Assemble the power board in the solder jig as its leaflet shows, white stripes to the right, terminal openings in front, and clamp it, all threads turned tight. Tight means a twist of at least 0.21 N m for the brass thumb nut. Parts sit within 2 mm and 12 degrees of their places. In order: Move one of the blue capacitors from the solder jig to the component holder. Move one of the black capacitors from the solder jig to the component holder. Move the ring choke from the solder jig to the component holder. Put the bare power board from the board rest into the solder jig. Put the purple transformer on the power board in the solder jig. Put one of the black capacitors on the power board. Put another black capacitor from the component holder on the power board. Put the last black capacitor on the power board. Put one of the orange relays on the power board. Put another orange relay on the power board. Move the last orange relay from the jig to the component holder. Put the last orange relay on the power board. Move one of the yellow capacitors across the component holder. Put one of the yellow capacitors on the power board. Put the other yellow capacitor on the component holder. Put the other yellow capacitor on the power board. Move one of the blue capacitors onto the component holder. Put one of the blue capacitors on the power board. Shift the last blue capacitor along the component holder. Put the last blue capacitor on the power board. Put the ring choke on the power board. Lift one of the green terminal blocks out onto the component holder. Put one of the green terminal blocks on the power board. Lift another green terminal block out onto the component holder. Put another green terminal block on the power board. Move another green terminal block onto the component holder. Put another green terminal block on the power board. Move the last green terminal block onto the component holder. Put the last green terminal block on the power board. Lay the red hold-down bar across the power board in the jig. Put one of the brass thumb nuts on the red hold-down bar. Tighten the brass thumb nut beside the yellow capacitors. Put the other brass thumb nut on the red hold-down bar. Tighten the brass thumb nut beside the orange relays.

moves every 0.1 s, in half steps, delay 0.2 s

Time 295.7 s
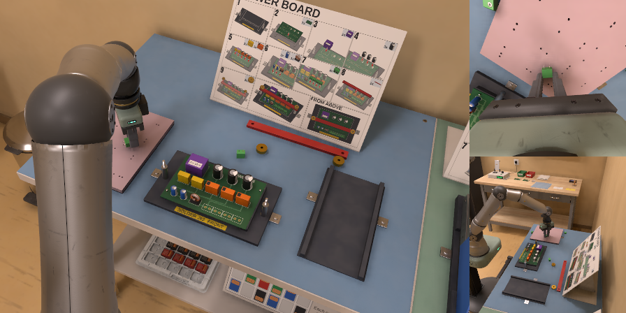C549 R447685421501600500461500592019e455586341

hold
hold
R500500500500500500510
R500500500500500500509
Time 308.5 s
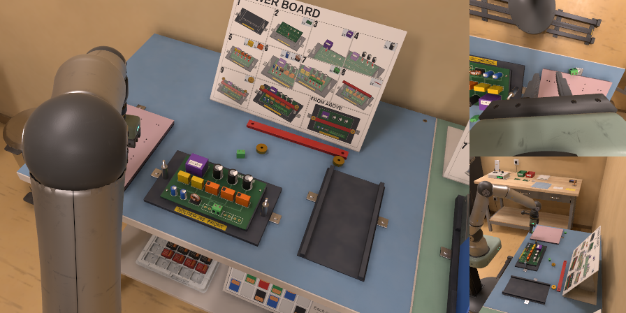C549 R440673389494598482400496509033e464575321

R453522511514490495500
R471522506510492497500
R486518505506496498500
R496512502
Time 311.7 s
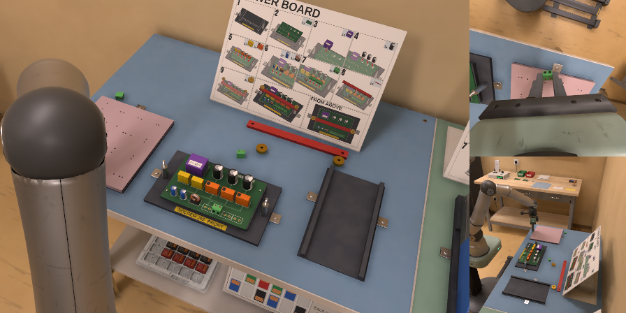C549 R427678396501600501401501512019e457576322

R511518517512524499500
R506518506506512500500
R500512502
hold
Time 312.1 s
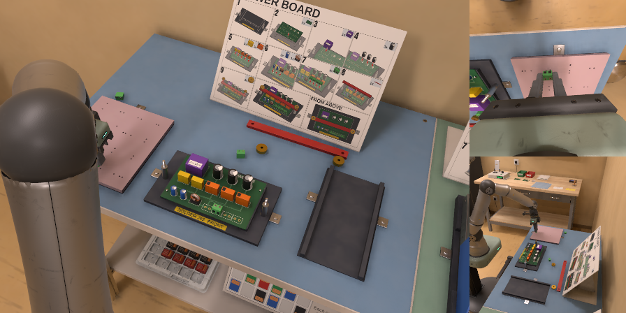C549 R430681402505599511407501536019e456576323

hold
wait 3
R500502500
R500504500
R500506500
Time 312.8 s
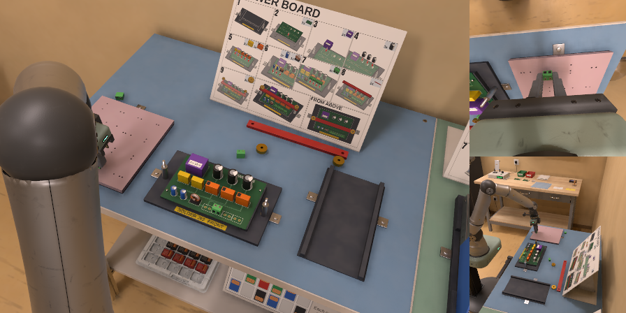C549 R430682402505599512407500537019e456576323

R500504500502500498500
R500504498
R500504498500500500500
hold
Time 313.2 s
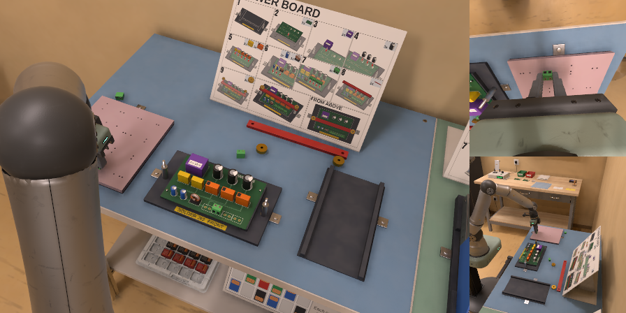C549 R430683402506599513407501537019e455576324

hold
hold
R500502500
R500504500
R500506500
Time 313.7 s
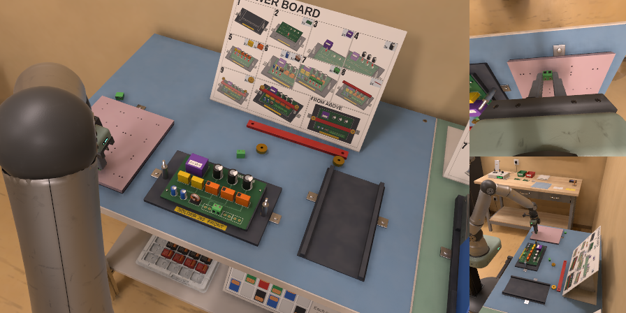C549 R430684402506599513407500537019e455576324

hold
hold
R500502500500500500510
R500502500500500500509
hold
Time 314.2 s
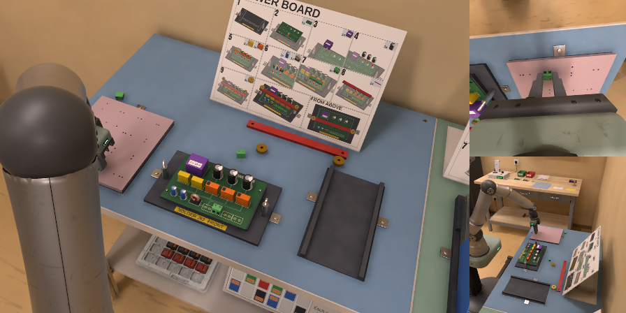C549 R430684402506599513407500537019e455577324

hold
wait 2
R500494500
R500488500500502500500
R500480500500508502500
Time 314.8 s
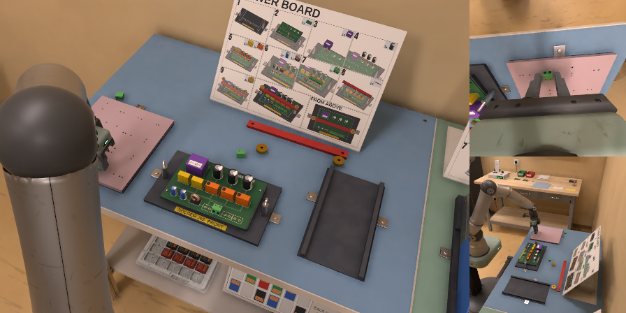C549 R430684402506599513407500537028e455577324

R500474500500516506500
R500470500501534514500
R498468502502554522500
R498474502500564526500
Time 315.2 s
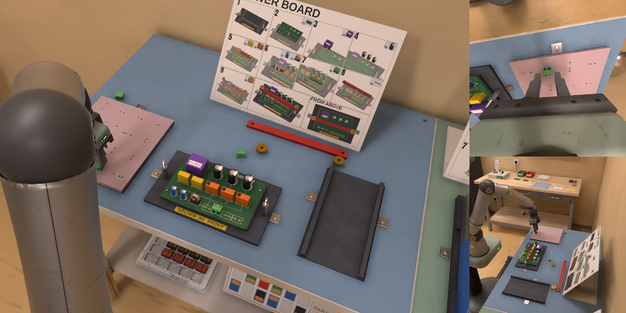C549 R430679402502599512414495551028e456575321

R498482502496568528497
R498490502494568528500
R496492502492568527500
R496496502490568527500
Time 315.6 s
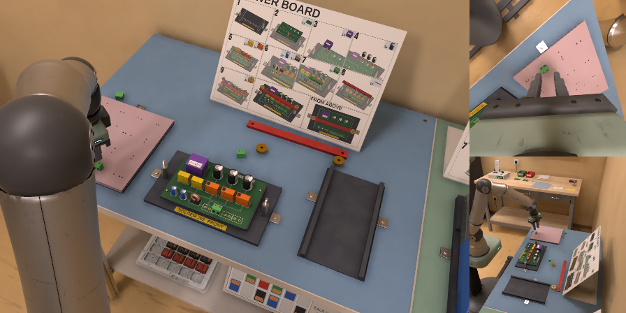C549 R430674402488598513452483586025e457574317

R498502502486566529500e514500501
R498506500484564529500
R498510502484562527500
R498512502484552523500
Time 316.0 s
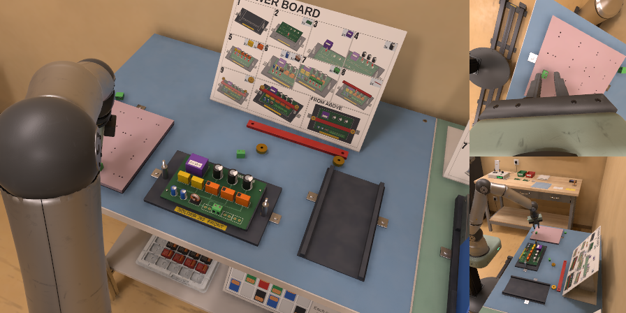C549 R429674402474596513505488599025e459574317

R498514500487540517500
R500514500493524510500
R500512500498510504500
hold
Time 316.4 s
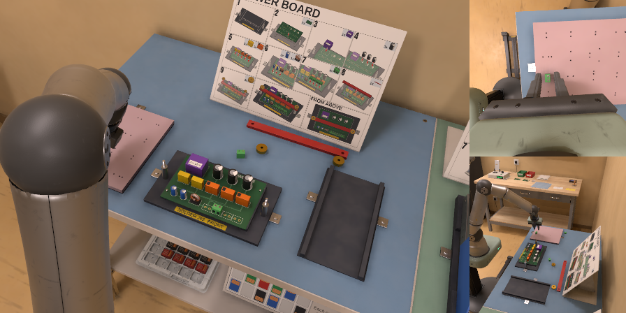C549 R429677403465593514537500593025e460574319

hold
hold
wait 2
R500508500
R500518500500498502500
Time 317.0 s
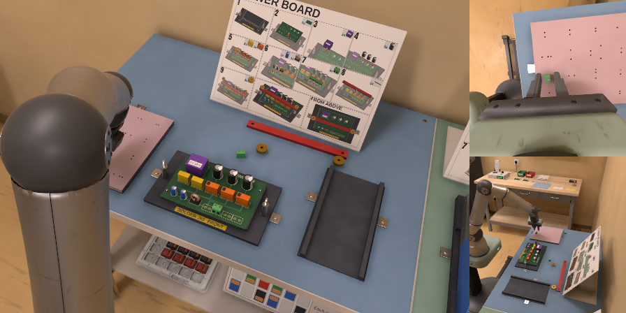C549 R429678403465593514538500593025e460574319

R500526500
R500530500
R500524500
R500514500
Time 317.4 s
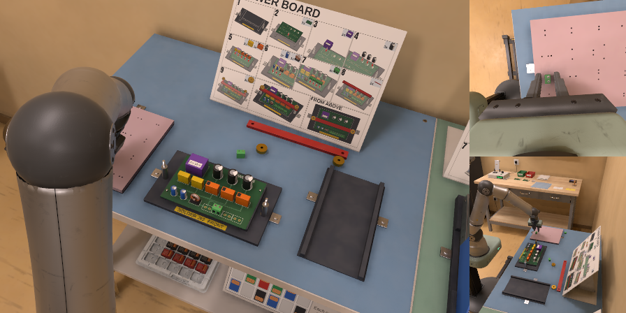C549 R429682403464592514537500593025e461576322

hold
hold
R500500500500500500475
hold
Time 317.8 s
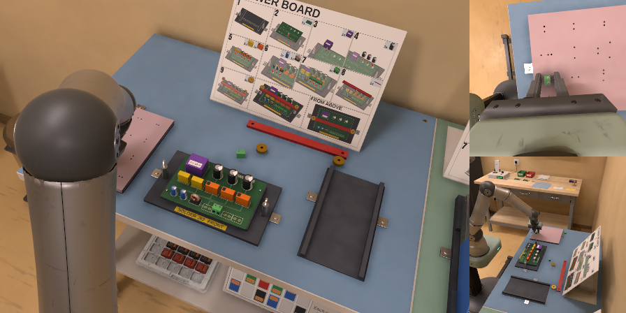C549 R429685403464592514537500593025e461576323

hold
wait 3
R500496500
R500488500
R504480504
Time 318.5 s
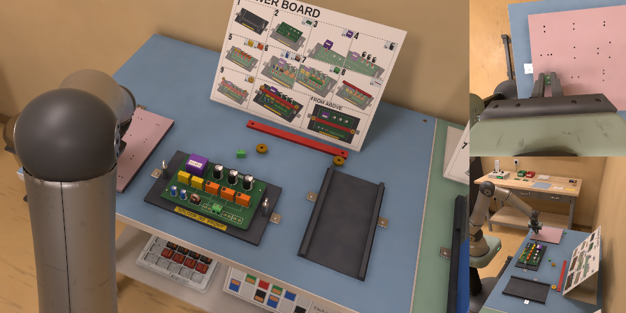C549 R429685403464592514537500593012e461576323

R507476511
R513470517
R517464519
R524458524
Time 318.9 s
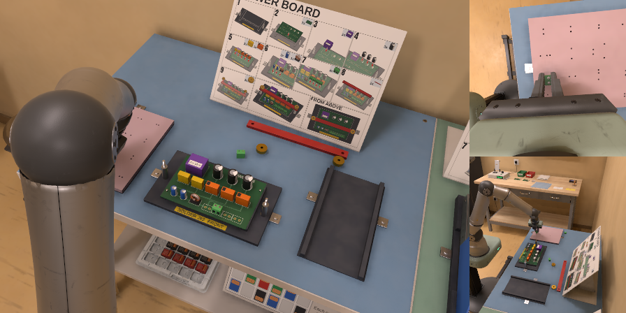C549 R430681404464592514537500593012e461576322

R536450527
R558442524
R579436518
R594442507
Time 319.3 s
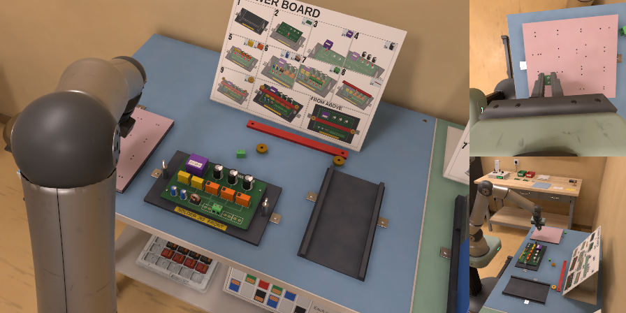C549 R437670409464592514537500593012e463575320

R605454494
R612468478
R611482464
R606496452
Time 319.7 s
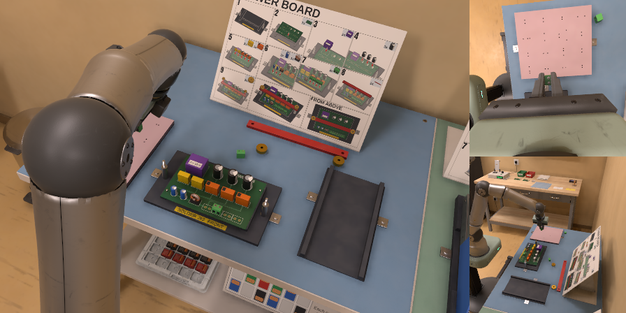C549 R459658410464592514537500593012e467574316

R602510443
R593526433
R578538425
R554546426
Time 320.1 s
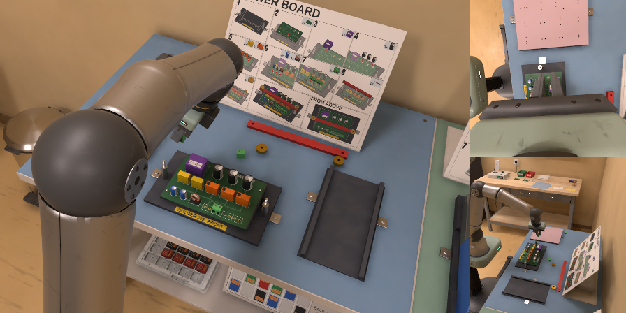C549 R479658400464592514537500593012e470573312

R533548432
R514544447
R501536460
R496534472
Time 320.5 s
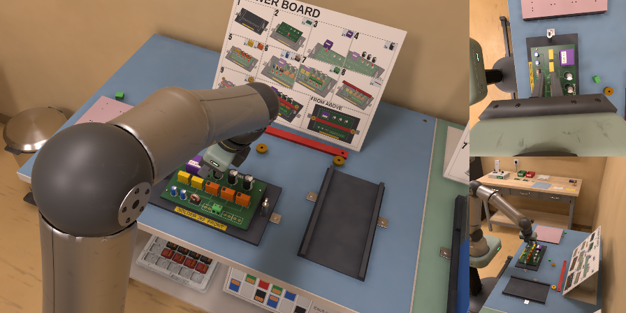C549 R492667384464592514537500593012e472572307

R497536480
R499534488
R500530496
R500522500
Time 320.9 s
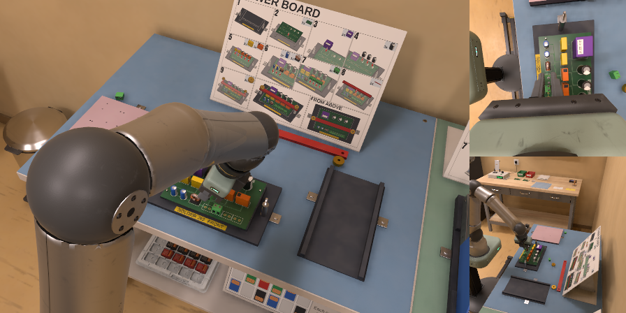C549 R492676377464592514537500593012e472572306

R500514502
R500506500
hold
hold
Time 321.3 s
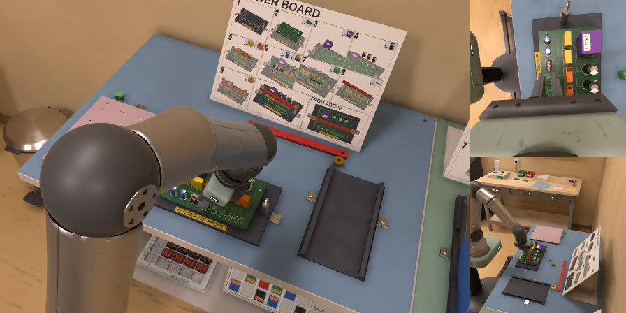C549 R492681377464592514537500593012e473572308

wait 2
R498502500500502500500
R498506500
hold
R500504500
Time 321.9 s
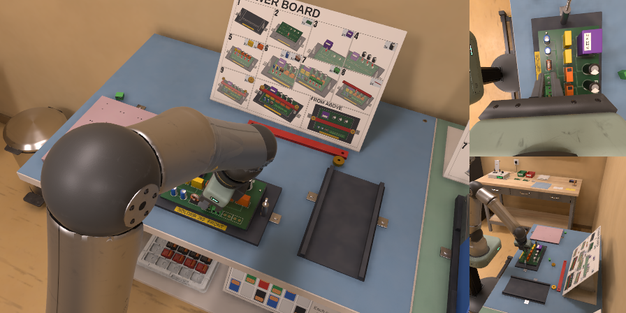C549 R492681377464592514538500593012e473573308

R500504500
R500504500
hold
hold
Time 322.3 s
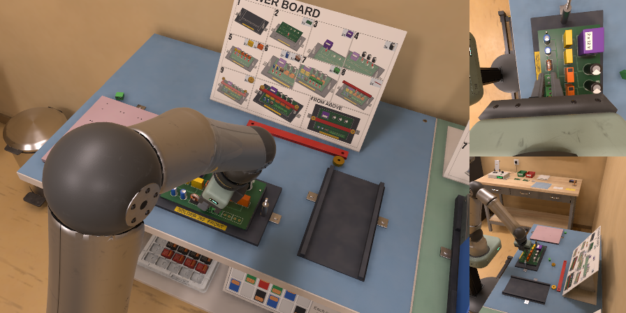C549 R492682377464592514538500593012e473573308

R500502500
R500504500
R500504500
R500504500
hold
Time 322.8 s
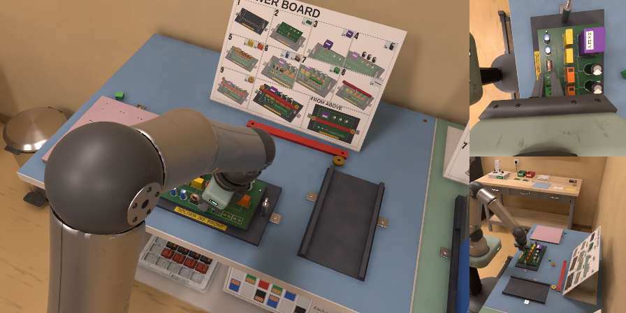C549 R492683377464592514538500593012e474573309

R500502500500500498510
R500502500500500498509
R500500500
hold
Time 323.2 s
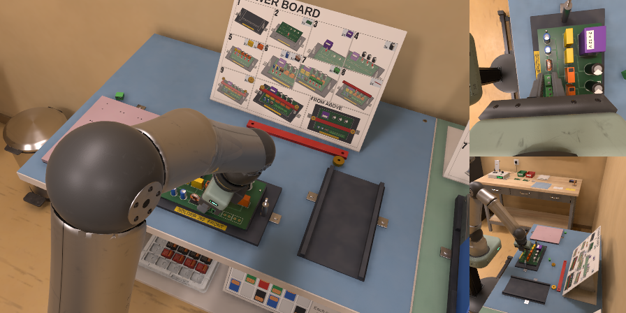C549 R492683377465593514538500593022e474573309

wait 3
R500494500
R500488500
R500478500
R500472502
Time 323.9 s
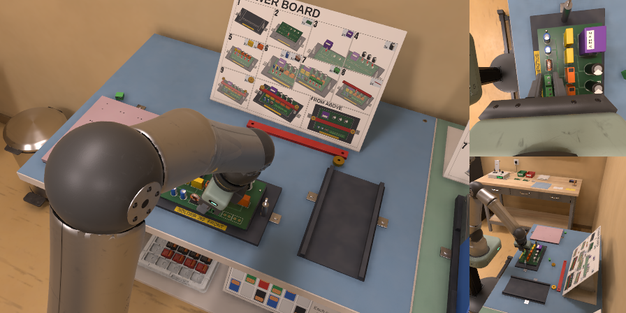C549 R492682377465593514538500593021e473573308

R503470512504494498500
R504474528508488497500
R498478550513480493500
R489480569515472489500
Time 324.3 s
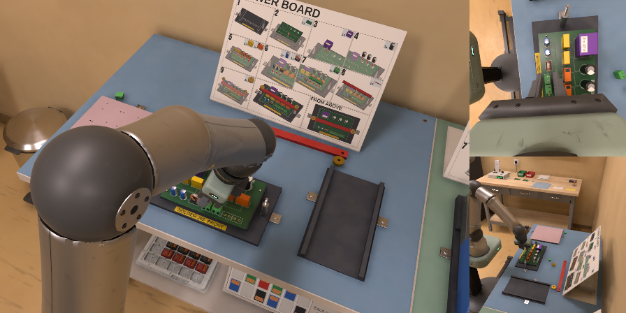C549 R492677378465593515536499593021e472572306

R475482588519464483500
R463484602524460480507
R452486607524458480500e507512539
R446490610524456478500
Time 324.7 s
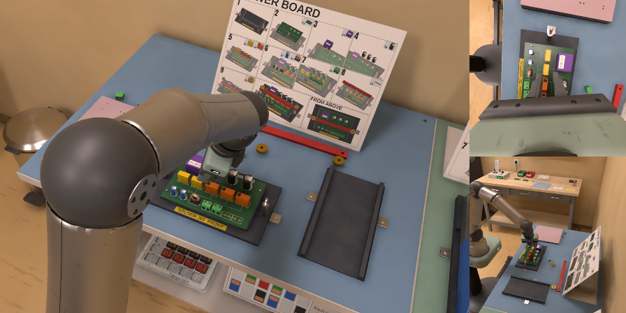C549 R489672395471594520511483598021e472574313

R442494610524454478500
R436496610522454476500
R434498605522456476500
R430500605522454474500
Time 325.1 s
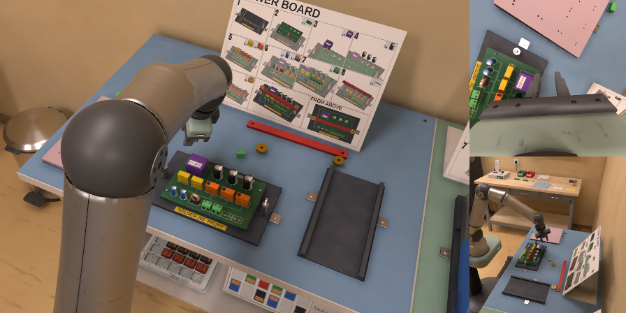C549 R477670420479594527473468591028e473578325

R428502603520454471500
R426506601518452471500
R423508597518452469500
R419512594519450465500
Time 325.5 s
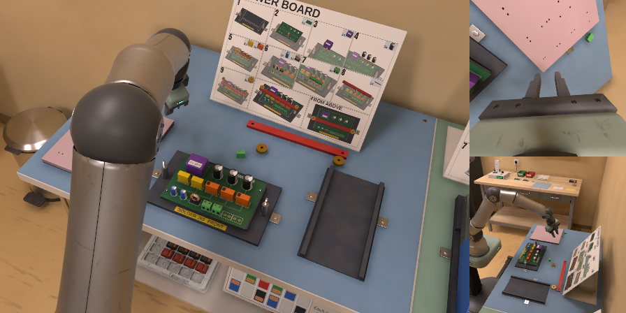C549 R461670443487593535437465570028e468586339

R416518586519448463500
R418524574517450463500
R426528551515454463500
R436530525512458467500
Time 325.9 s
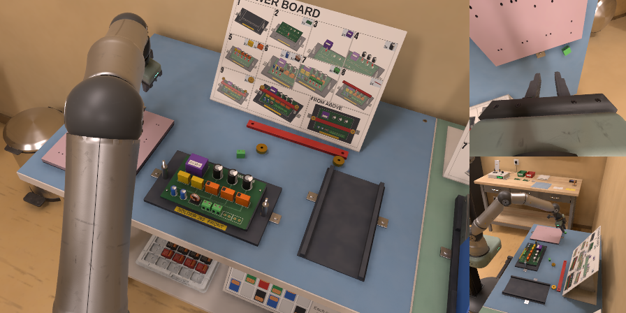C549 R445673460494591542412476540028e461594350

R456528503508470475500
R477522488505482484500
R489516489503490492500
R496512494
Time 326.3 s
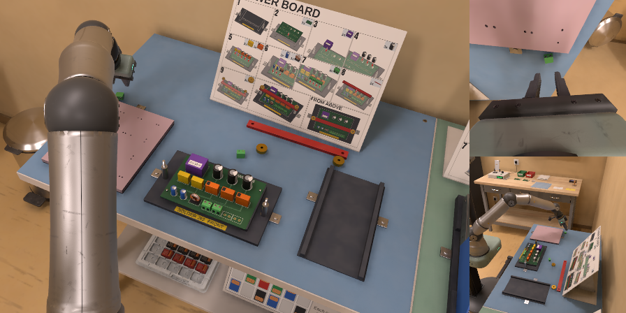C549 R431679467502587549400498508028e450598355

R498508498
hold
hold
hold
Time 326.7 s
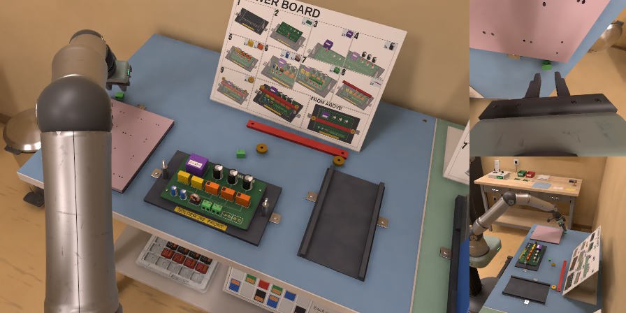C549 R430682465503587550400500505028e450598354

hold
R502506500512498499500
R502514500522498498500
R500524498518498499500
R500532500510500501500
R502526500506500500500
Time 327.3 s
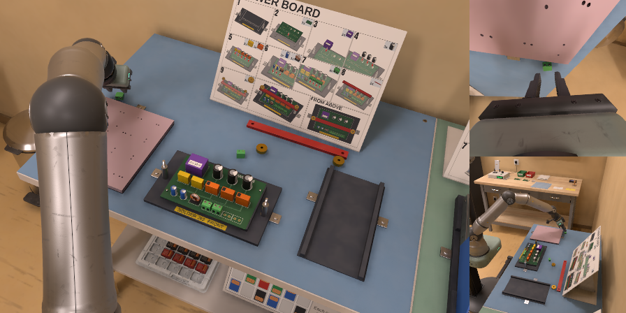C549 R430683465503582557400501504028e448596352

R500514500
hold
R500502500
R500500500500500500472
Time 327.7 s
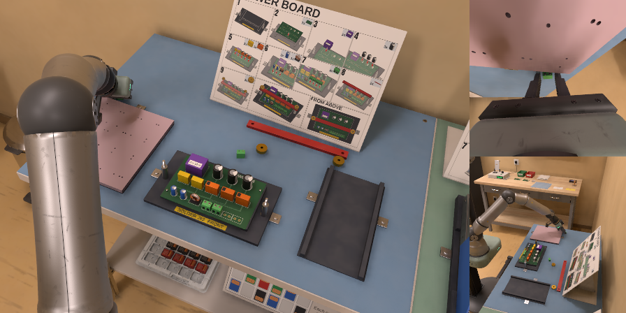C549 R430688465502579561400500504028e445597353

hold
hold
hold
hold
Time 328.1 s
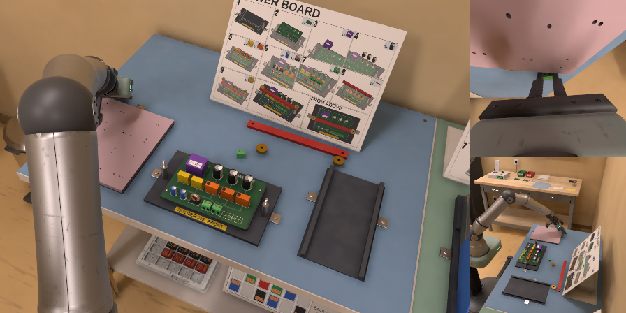C549 R430688465502579561400500504019e445597353

hold
R500496500
R500488500
R500478498498500496500
R500472494493496489500
R506472478480488474500
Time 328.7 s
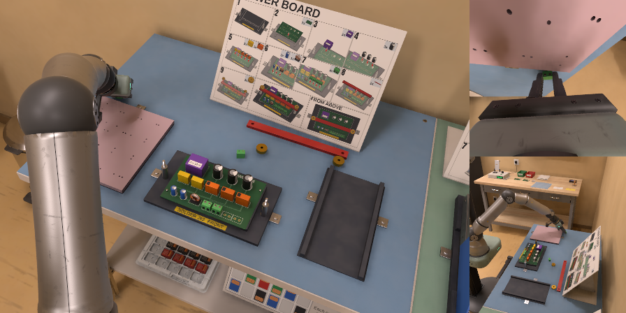C549 R431687465503579561400501504019e445597352

R513474461469478460500
R518478441459472453500
R523482426453470450500
R526488418449468452500
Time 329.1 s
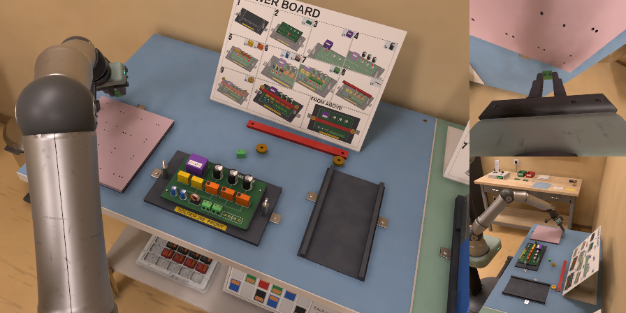C549 R433680457518588545405527486019e446595350

R528494414445468454500
R528496412443468456500
R527498410441468460500
R527502410437468463500
